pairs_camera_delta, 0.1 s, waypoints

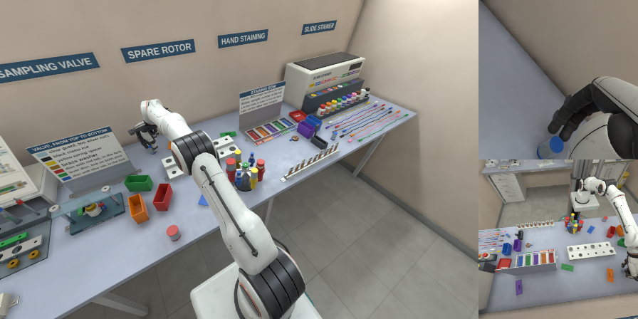R -479 -69 999, 0 71 70, -78 -44 44, 39, tips 21 36 176, 34 97 178, 9 97 178, -14 57 93, -30 55 85. Base. Head -32 45. Camera 702, 0 -71 -71

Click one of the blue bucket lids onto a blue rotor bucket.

position x=+0 y=+0 z=+0 rotation rx=-0.1 ry=+0.2 rz=-0.1 thumb thumb_x=+0 thumb_y=-1 thumb_z=+0 index index_x=+1 index_y=+1 index_z=+0 ring ring_x=+0 ring_y=+0 ring_z=+0 little little_x=+0 little_y=+0 little_z=+0 | base forward=+0 left=+0 turn_left=+0.0 | head pan=+0.5 tilt=-0.1
